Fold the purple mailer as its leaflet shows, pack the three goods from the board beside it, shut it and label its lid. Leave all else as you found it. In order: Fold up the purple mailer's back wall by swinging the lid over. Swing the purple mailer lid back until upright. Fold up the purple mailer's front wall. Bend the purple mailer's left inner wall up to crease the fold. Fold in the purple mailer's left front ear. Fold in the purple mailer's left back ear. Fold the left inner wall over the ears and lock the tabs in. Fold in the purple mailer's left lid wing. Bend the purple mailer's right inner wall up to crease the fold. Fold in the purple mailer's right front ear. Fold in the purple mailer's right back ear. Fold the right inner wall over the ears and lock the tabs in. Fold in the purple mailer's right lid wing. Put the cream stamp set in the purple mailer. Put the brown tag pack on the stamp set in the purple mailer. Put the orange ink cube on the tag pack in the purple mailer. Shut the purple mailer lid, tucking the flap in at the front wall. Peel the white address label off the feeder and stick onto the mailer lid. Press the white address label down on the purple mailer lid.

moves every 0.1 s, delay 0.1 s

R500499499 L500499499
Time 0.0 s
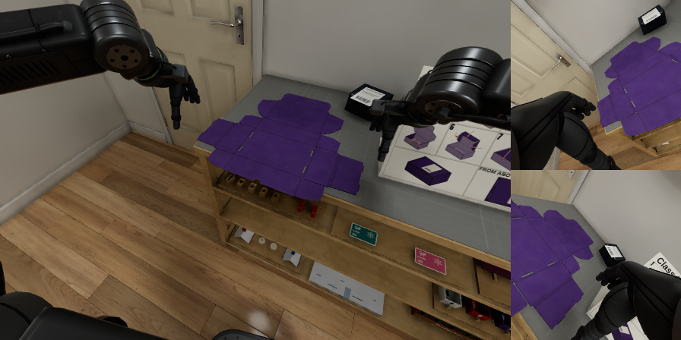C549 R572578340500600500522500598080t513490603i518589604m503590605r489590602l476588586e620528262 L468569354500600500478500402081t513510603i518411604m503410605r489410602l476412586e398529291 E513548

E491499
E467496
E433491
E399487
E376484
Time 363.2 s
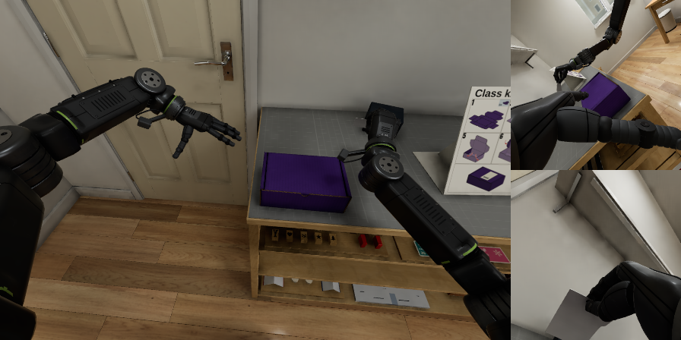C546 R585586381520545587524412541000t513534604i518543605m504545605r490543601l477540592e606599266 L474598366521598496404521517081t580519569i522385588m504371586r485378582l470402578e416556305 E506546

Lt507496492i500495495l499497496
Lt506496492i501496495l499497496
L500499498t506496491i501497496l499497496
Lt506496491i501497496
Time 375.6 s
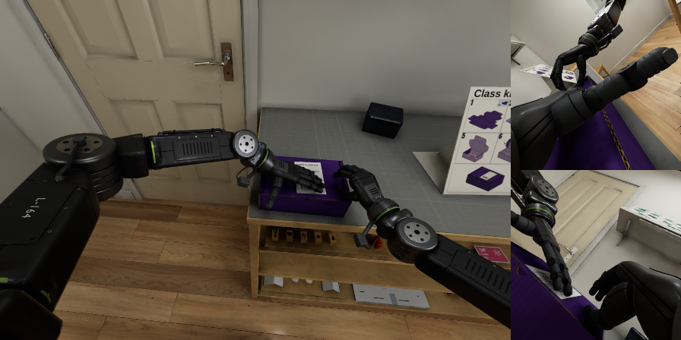C546 R560609344471564571481423561016t514527602i518557605m504556605r490557602l477559592e625589242 L529621343521598498403521511081t603498527i523379581m503370584r486378582l467396570e437565313 E506546

Lm502503504
Lm501504504
Rt501477502 Lm501504504
Lm501503502
Lm500503503
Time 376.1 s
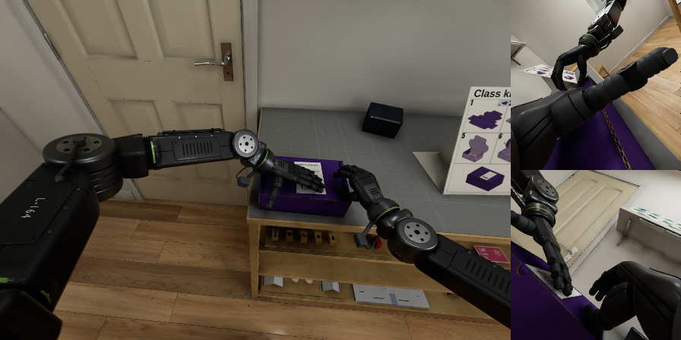C546 R560609344471564571481423561016t514528602i518557605m504556605r490557602l477559592e625589242 L529621343521598498403521511081t603498527i523379581m504371586r486378582l467396570e436565313 E506546

Rt500476502
hold
Rt499475502 L499501496
Rt499475502 L498501493m500502503
L497502490
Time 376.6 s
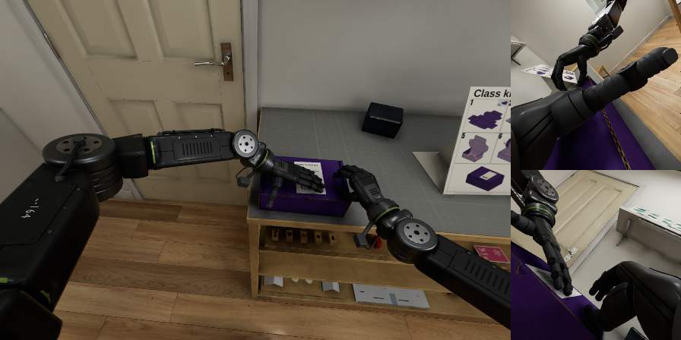C546 R560609344471563572481423561016t514527602i518557605m504556605r490557602l477559592e625589242 L529621343521598498403521511081t603498527i523379581m503371586r486378582l467396570e436565313 E506546

Rt499475502 L495501490e493494499
L489501494m502504504
Rt499474502 L481501498m503504504
L475501502m503503502
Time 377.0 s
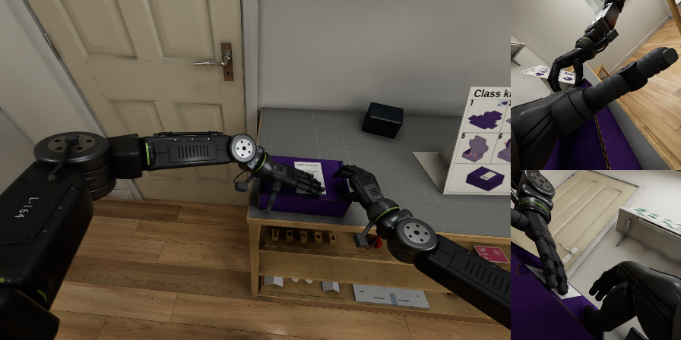C546 R560609344471563572481423561017t513527602i518557605m504556605r490557602l477559592e625589242 L528621340521598498403521511081t603498527i523379581m503371585r486378582l467396570e433563312 E506546

L472501503m502504503
Rt499473502 L472501504m500504504
L474501503m498503504
L481501502m495504506
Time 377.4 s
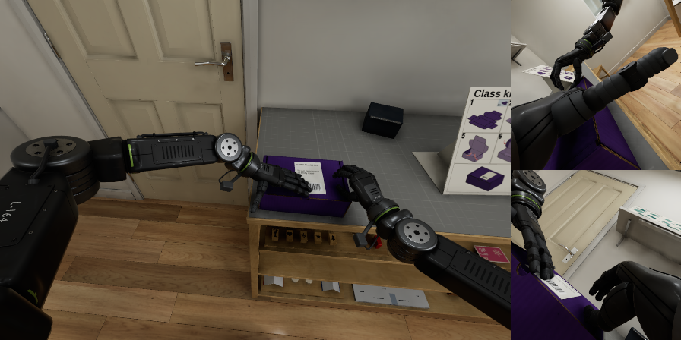C546 R560609344471563572481423561017t513527602i518557605m504556605r490557602l477559592e625589242 L519621341521598498403521511081t603498527i523379581m506371585r486378582l467396570e427564310 E506546

Lm494505506
Rt499472501
Lm497506506
Lm500505505
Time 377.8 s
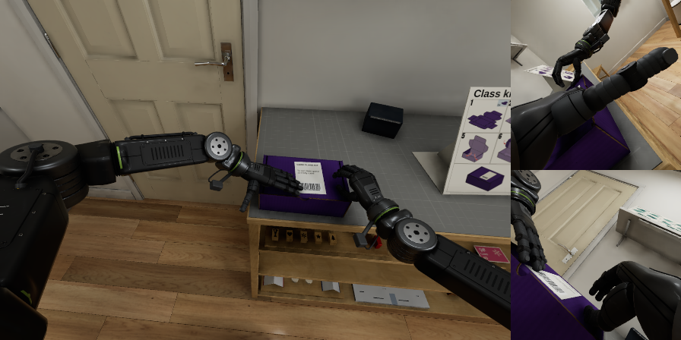C546 R560609344471563572481423560017t513527602i518557605m504556605r490557602l477559592e625589242 L514621341521598498403522511081t603498527i523379581m501371585r486378582l467396570e423565309 E506546

Rt500473501 Lm503504503
Rt500474501 Lm505503503
Rt500475501 Lm506504504
Lm506504505r499500500
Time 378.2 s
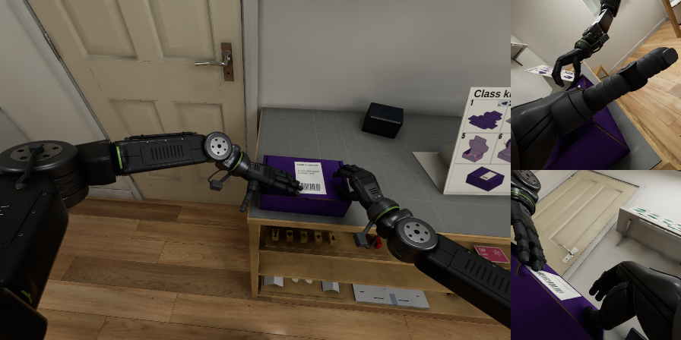C546 R560609344471563572481423561018t513526602i518557605m504556605r490557602l477559592e625589242 L514621341521598498403522511081t603498527i523379581m503371585r486378582l467396570e423565308 E506546

Rt500476501 Lm505505505
R499506499t500469500i500507500m500507500r500507500l500507500 L500499500m502505506
R502498498t500463498i500513500m500513500r500513500l500513500 L498492501m499505506e499492501
R506488496t500460498i500514500m500514500r500514500l501512500 L493483501m497505506e495487500
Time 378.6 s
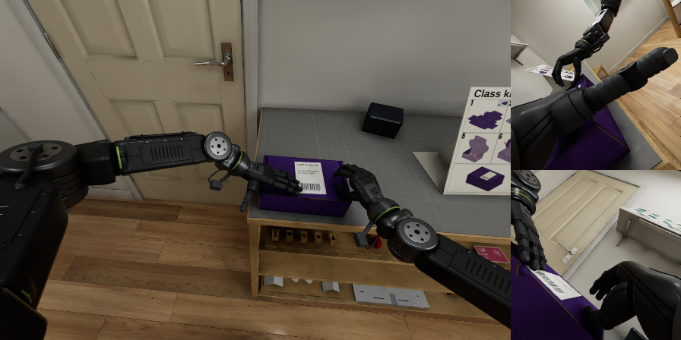C546 R560609344471564571481423561022t513526602i518561605m503560605r490561602l477563592e625589242 L514621341521598498403522511081t603498527i523379581m506371586r485378582l467396570e423564308 E506546

R517476491t500464497 L483474502m494504504e485483495
R529467485t499471497l500504499 L472468502m496499498e478482491
R540463480t498483497 L461467503m499496495
R545464477t499498499 L454469504m502496495
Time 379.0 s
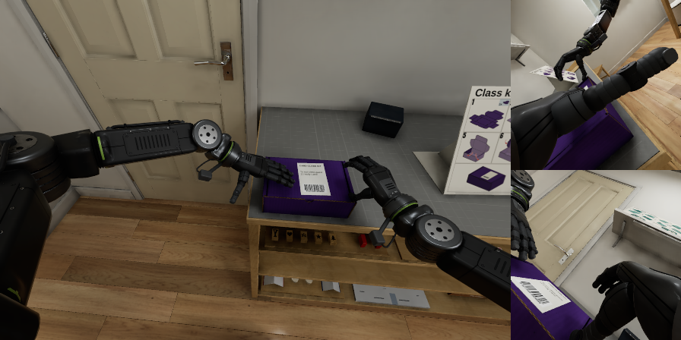C546 R566601340471564571481423561067t515492601i518572605m503572605r490572602l477573592e629581238 L507612342521598498403521511081t603498527i523379581m502375589r485378582l467396570e418559306 E506546

R544470477t498510503 L450473505
R539476480t499513503 L449476505
R526484486t499513502 L452481505
Rt500507501 L458485505e481493485
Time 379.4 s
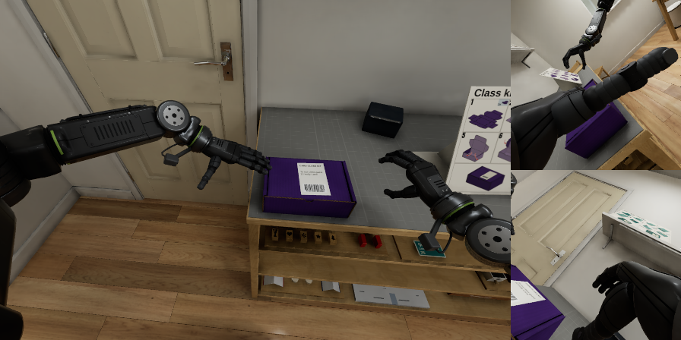C546 R581591334471563572481423561058t513501604i518572605m503572605r490573602l477575591e635562228 L491603344521598498403521511081t603498527i523379581m503372585r485378582l467396570e408556300 E506546

L472490503
Rt500501500 L485495501
hold
hold
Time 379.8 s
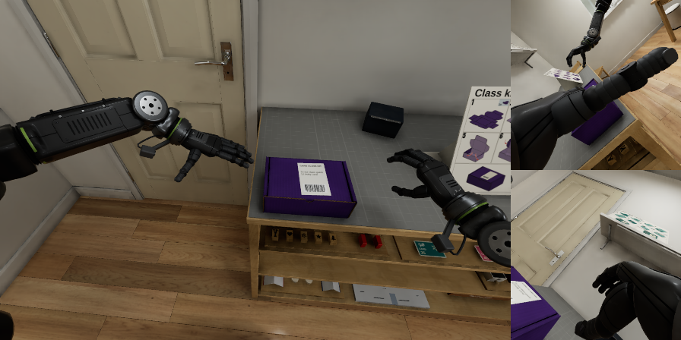C546 R583589333470563572481423561053t513506604i518572605m503572605r490573602l477575591e636555226 L482600345521598498403521511081t603498527i523379581m504371585r485378582l467396570e402554296 E506546

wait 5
L499501500
hold
hold
L500499499
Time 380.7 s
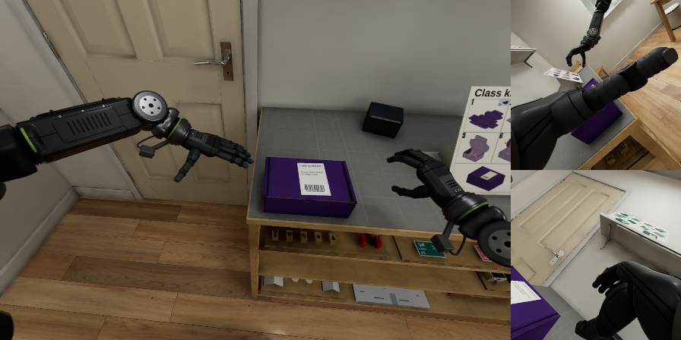C546 R583589333470563572481423561052t513507604i518572605m503572605r490573602l477575591e635555226 L482600345521598498403521511081t603498527i523379581m504371585r485378582l467396570e402554296 E506546

hold
hold
hold
hold
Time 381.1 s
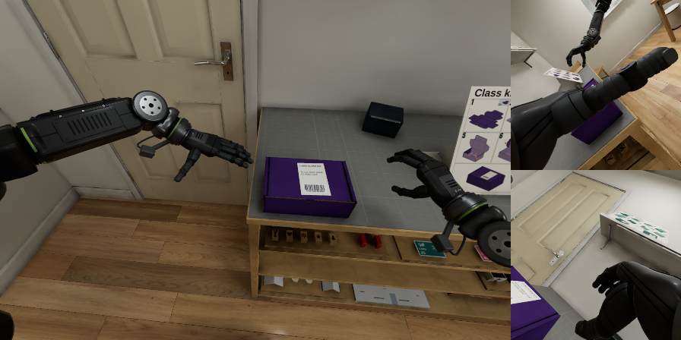C546 R583589333470563572481423561052t513507604i518572605m503572605r490573602l477575591e635555226 L482600345521598498403521511081t603498527i523379581m504371585r485378582l467396570e402554296 E506546

hold
hold
hold
hold
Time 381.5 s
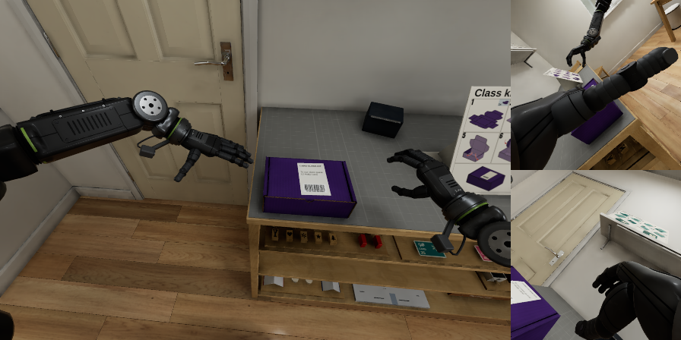C546 R583589333470563572481423561052t513507604i518572605m503572605r490573602l477575591e636555226 L482600345521598498403521511081t603498527i523379581m504371585r485378582l467396570e402554296 E506546

done
